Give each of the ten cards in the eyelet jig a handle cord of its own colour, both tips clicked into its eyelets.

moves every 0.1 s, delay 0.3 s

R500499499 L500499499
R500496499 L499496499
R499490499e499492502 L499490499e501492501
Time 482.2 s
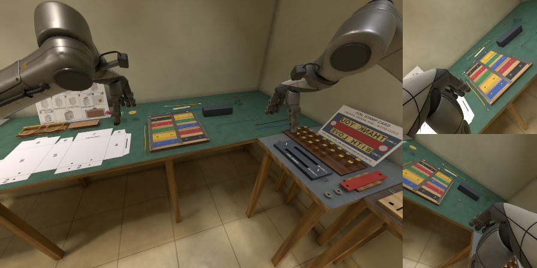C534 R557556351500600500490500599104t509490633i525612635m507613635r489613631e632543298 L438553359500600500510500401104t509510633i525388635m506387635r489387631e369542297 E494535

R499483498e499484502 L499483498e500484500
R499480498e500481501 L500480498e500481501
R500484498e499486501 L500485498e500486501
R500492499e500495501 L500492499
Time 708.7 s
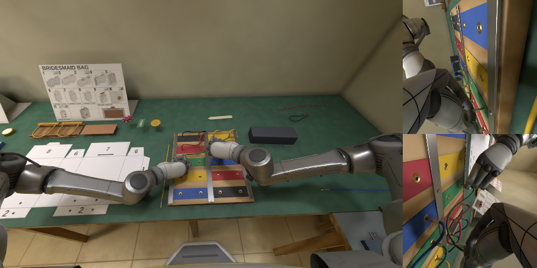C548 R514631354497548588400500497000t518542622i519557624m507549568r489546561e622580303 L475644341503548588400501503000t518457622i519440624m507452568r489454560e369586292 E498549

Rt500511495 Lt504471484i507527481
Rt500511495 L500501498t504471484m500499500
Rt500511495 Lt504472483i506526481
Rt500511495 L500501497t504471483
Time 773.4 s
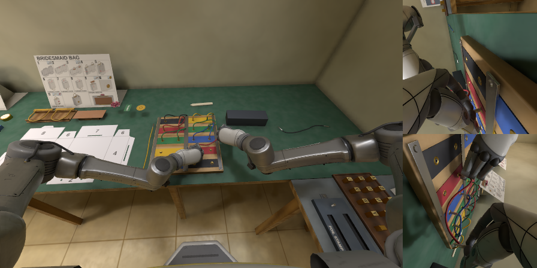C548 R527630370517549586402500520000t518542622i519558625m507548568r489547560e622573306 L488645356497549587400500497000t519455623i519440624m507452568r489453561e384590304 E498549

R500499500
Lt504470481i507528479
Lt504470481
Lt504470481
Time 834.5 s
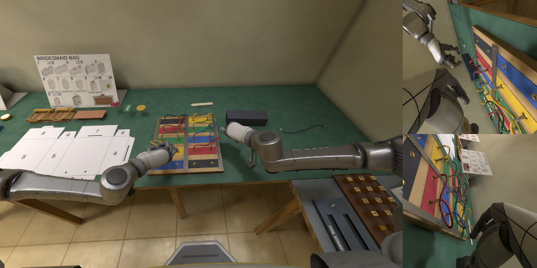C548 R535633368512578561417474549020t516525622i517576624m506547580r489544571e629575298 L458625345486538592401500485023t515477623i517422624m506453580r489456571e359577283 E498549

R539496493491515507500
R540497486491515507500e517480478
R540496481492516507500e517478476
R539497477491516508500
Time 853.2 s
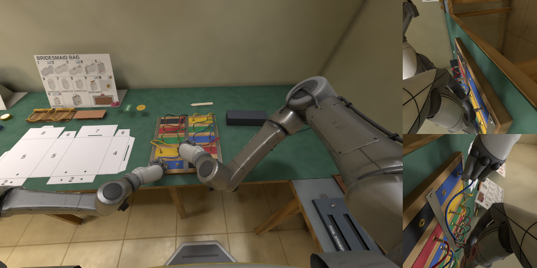C548 R490630350520549585403500523000t518544622i519559623m507549568r489546560e574563335 L451644337487548587401499486000t519455622i519440623m507451568r489454560e356581274 E498549

Rt499510495 L500502499t502482491i501518489r499499500
Rt499510495 Lt502482491
Rt499510495 Lt502482490
Rt499510495 Lt503482490
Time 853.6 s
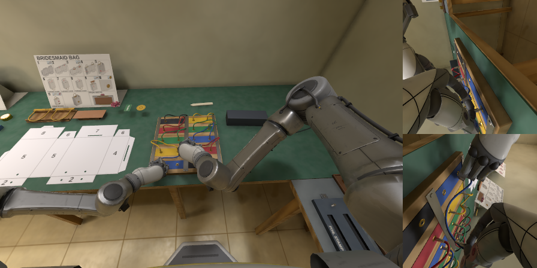C548 R490630350520549585403500523000t518543622i519559623m507549568r489546560e573563335 L451645337487548587401500486000t519454623i521439624m507451567r489454560e356582274 E498549

Rt499510495 L500501499t503481490
Rt499510496i502493497 Lt504473483i505526481m500500501
Rt499510496 Lt504471482i505527480
Rt499510495 L500502499t504471482
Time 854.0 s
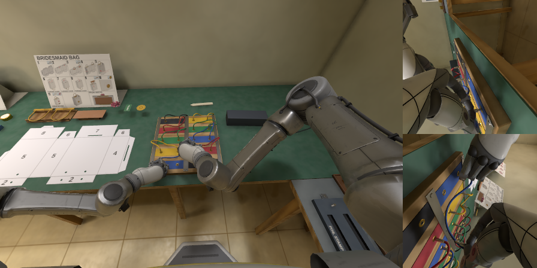C548 R490630350520549585403500523000t518543622i519559623m507549568r489546560e573563335 L451645337487548587401500486000t519455623i520440624m507451567r488453560e356582274 E498549

Rt499510495 L501503498t505471481
Rt499509495 L501505498t505470481
Rt499509495i500492496 L501507498t505470482
Rt499509495 L501508498t505470482
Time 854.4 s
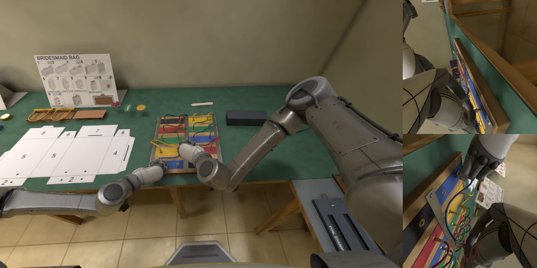C548 R490630350520549585403500523000t519544622i520559624m507549568r489546560e574563335 L451645337487548587401500486000t519455623i519440624m507451568r488453560e356582274 E498549

Rt499510495 L500508499t504470482
Rt499510495 L501505500t504471482m500500499
Rt499510495 L501505499t504470481
Rt499510495 Lt504470481
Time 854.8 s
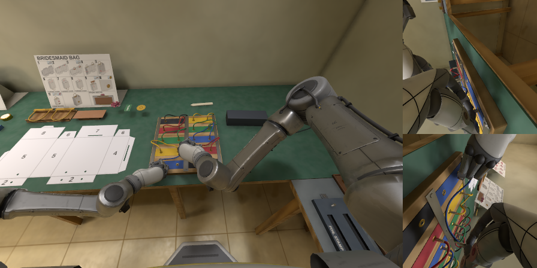C548 R490630350520549585403500523000t518543622i519559623m507549568r489546560e574563335 L451647337487548587401499486000t519455623i519440624m507451568r488453560e357583274 E498549

Rt499510495 Lt504470481
Rt499510495 Lt504471482
Rt499510495 L501505499499500500500t504471482
Rt499510495 Lt504473485i506525483
Rt499510495 L501504499t501487494i502512493
Rt499510495 L501503499t500501500i500500501
Rt499510495 L501501499i500499500
Rt499510495 L501499499t500501500
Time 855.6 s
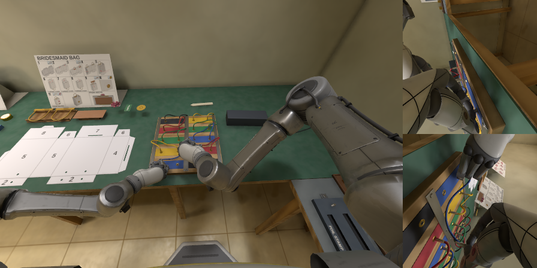C548 R490630351520549585403500523000t518543622i519559623m507549568r489546560e574563335 L451647337487548587401500486000t519455623i519440624m507452567r488453560e357584274 E498549

R495500495t499510495 L500494494t500501500i500498500
R487502489t499510495 L500490487t500502500i500497500
R477505483501500500500t499510495e473514501 L490486487t499507500i499494500m500501503r500501502e491484492
R471507480t499510495e465517500 L478483493t499510500i499492500m500502507r501502506
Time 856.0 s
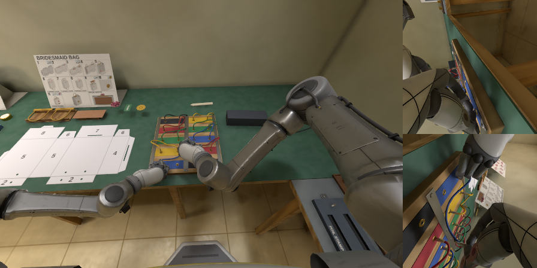C548 R490630350520549585403500523000t518543622i519559623m507549568r489546560e574563335 L451647336487548587401500486000t518456623i519439624m507452567r488453560e357583273 E498549

R470511480t499510495e465520498 L470482500t498512500i498490500m500501509r501503507
R474517483t499510495e470523495 L467482503500500499500t498511500i499490500m500501507r500502507
R481519488t499510495e478521494 L471484504t499509500i499493500m500500506r500501505
R489518492t499510496e486516495 L477487503
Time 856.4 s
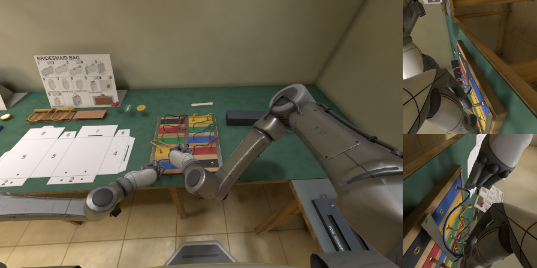C548 R479633344520548585403500523000t518543622i519559623m507549568r489546560e563569335 L445642332487548587401500486006t517464623i518432624m507453572r489455564e353577270 E498549

R495512495t499510496 L487492502i500499500
Rt499510495 Li500501500r500500501
Rt499510495
Rt499510495
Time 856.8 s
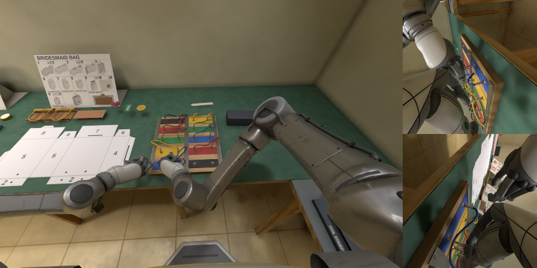C548 R472641340520548586403500523000t518543622i519559623m507549568r489546560e554577333 L433636334488549587401500486020t516475623i517423624m507453579r489456571e347564262 E498549

Rt499510495
R500501498t499510495
R499503497t499510495
R500505497t499510495
R501504498t499510495
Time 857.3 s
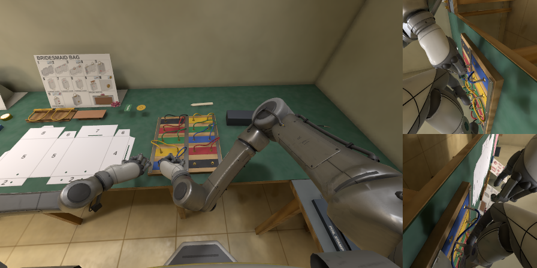C548 R472641339520548585403500523000t518543622i519559623m507549568r489546560e553578333 L433635334488549587401500486020t515475623i517424624m507453580r489456571e347563261 E498549

R501503498t499510496 L501499499
R501503498t499510496
R501502497t499510495
R502502496t499510495
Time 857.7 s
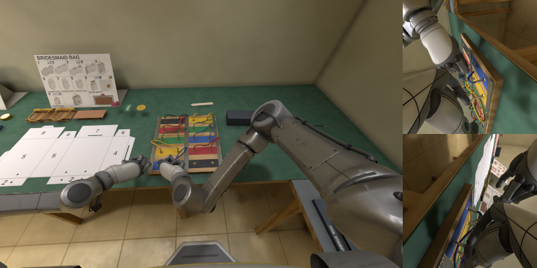C548 R471643339520548585403500523000t518543622i519559623m507549568r489546560e552580332 L433635334488549587401500486020t515475623i517424624m507453580r489456571e347563261 E498549

Rt499510495
Rt499510495
Rt499510495
Rt499510495
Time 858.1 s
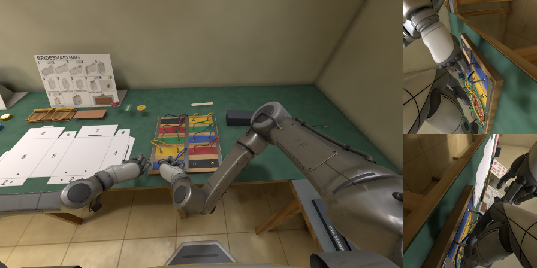C548 R471644338520548586403500523000t518543622i519559623m507549568r489546560e552581332 L433635334488549587401500486020t515475623i517424624m507453580r489456571e347563261 E498549

Rt498510496
Rt498510496
Rt499512495i502490495
Rt499517491i503485491r500500501
R501501499t499518491i503484491
R501502499t500519491i503483491
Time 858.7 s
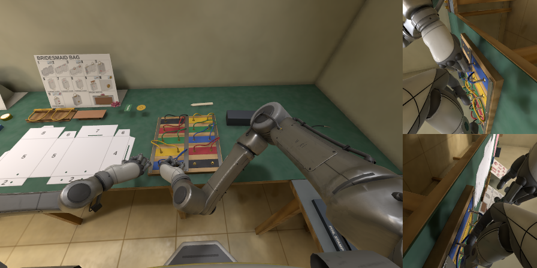C548 R471644338520548586403500523000t518543622i519559623m507549568r489546560e552581332 L433635334488549587401500486020t515475623i517424624m507453580r489456571e347563261 E498549

R502503499t500519491r500501500
R502503499t500519490
R502503499t500519490
Rt500519490i503483490
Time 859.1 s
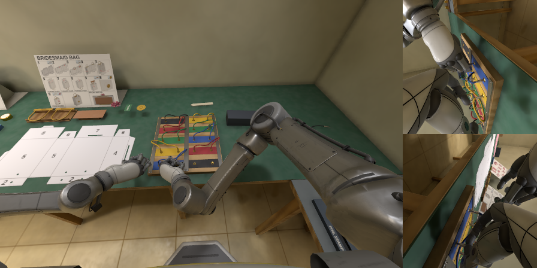C548 R471644338520548586403500523000t519544622i520559624m507549568r489546561e552581332 L433635334488549587401500486020t515475623i517424624m507453580r489456571e347563261 E498549

Rt500519490
Rt500519490
Rt500519491
Rt501522488i503480487
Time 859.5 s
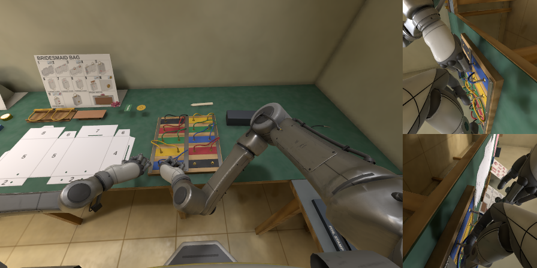C548 R471645338520548586403500523000t519544622i520559624m507549568r489547561e552582332 L433635334488549587401500486020t515475623i517424624m507453580r489456571e347563261 E498549

R502501499t502528483i505474481
Rt502529482i505473480
R501502499t502530482
R501504499t502530482i506473480
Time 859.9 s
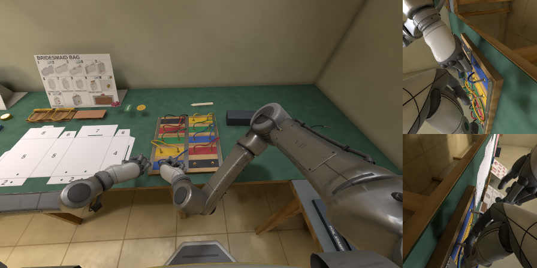C548 R472645338520548586403500523000t519544622i520559624m507549568r489547561e552582331 L433635334488549587401501486020t515475623i517424624m507453580r489456571e347563261 E498549

R501506499t502530482
R502508499t502530481
R502509498t502530481
R502509498t502530481e498502499
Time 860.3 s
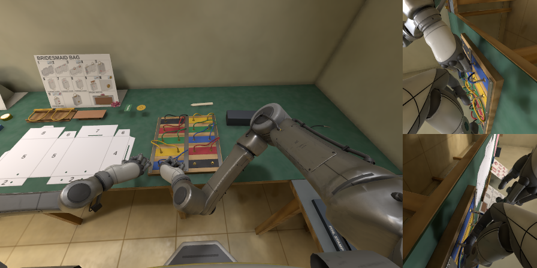C548 R471645338520548586403500523000t519544623i519559624m507549568r489547561e552582331 L433635334488549587401500486020t515475623i517424624m507453580r489456571e347563261 E498549

Rt502530481
R501505499t502530481
Rt502530481
Rt502530481
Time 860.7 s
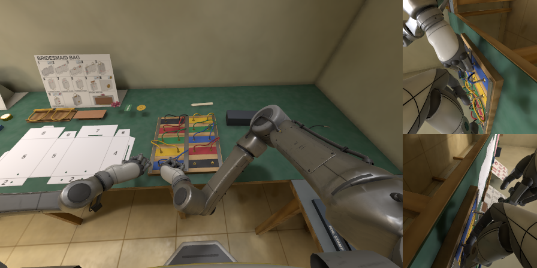C548 R471647338520548586403499523000t519544623i519559624m507549568r489547561e552583331 L433636335488549587401500486020t515475623i517424624m507453580r489456571e347563261 E498549

Rt502530481
Rt502530481
Rt501524487i504479486
R501501499t500509496i501492496
R501499499t500499500i499500500
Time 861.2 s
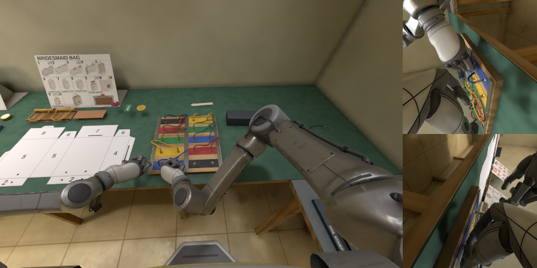C548 R471648338520548586403499523000t519544623i519558624m507549568r489547561e552583331 L433636334488549587401500486020t515475623i517424624m507453580r489456571e347563261 E498549

Ri500501500
R501498500t500499500
R501496500t500499500i500502500
R501493500t499497500i499504500
R501490500t499492500i499508500m500499503r500499503
